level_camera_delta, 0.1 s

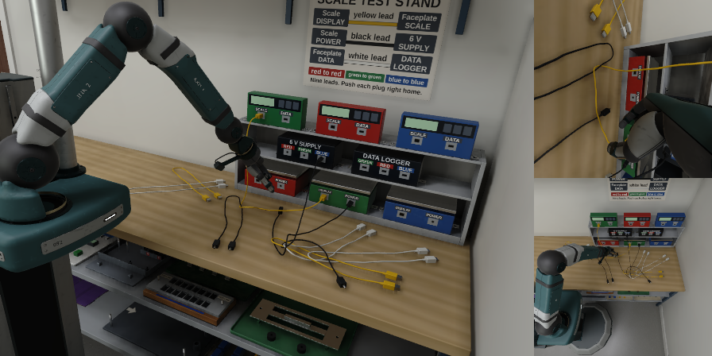R 37 467 1091, 63 75 -21, 5 24 97, 18, tips 15 24 124, 15 70 125, 6 44 74. Base. Camera 584, 2 37 93, 100 -5 0

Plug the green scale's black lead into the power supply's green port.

R505514507529533514499t500500500i500500500m500500500 B500500500
